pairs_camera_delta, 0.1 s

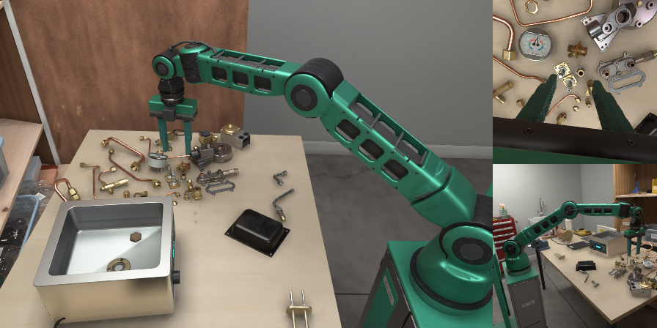R -212 -48 1200, -3 79 61, 98 13 -11, 60. Camera 830, 4 -79 -62

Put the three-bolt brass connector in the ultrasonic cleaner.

position x=+5 y=+3 z=+43 rotation rx=+0.3 ry=+1.7 rz=+1.9
